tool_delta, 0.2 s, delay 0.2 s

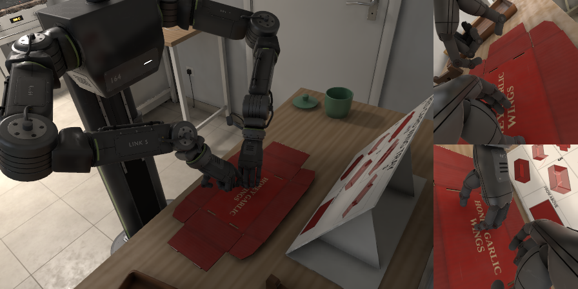R -51 611 605, -9 100 0, 100 9 -3, 29, tips 13 11 91, 13 68 91, 5 36 62, -8 34 55, -18 33 50. L 17 656 684, 0 100 1, 29 -1 96, 40, tips 13 -13 104, 18 -66 105, 4 -66 105, -10 -66 102, -23 -68 92. Base. Camera 682, -6 61 79, 99 10 0

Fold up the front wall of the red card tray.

R467576497508500497499i500500499m500500500r500500500l500500500 L508500523500500499499t500500500i500500500m500500500r500500500 B500500500
